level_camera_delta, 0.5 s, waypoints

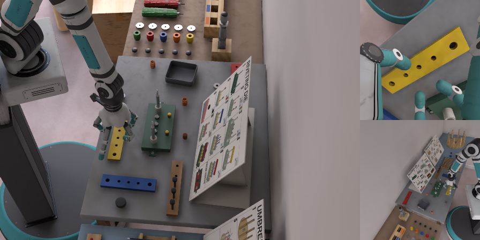R -220 1310 974, 0 100 0, 100 0 -8, 53, tips 0 -34 135, 113 -37 129, 20 28 135, -20 28 135, -112 -37 129. Base. Camera 1346, 0 79 62, 100 0 0

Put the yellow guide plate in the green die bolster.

R500540501500500500501i500500500m500500500r500500500l500500500 B500500500
